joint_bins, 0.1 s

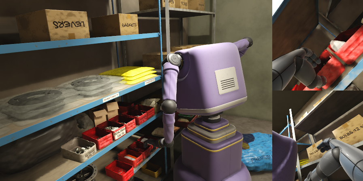R joints 18 107 -63 132 -144 -75 -112, 291 -272 582, -15 99 -6, 77 15 62, 83, tips 17 -11 104, 26 92 107, 7 92 107. L joints -21 29 -29 64 -103 -59 153, 201 431 72, 42 31 -85, -81 -29 -51, 39, tips 17 -13 106, 26 -67 107, 7 -67 107. Torso joints 170. Camera -978 1124 898, 85 -45 -26, -49 -87 -8

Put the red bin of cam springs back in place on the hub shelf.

128 128 128 128 128 128 128 255 128 128 128 128 128 128 128 128 128 138 123 123 110 122 123 139 118 128 128 128 128 128 128 128 128 128 128
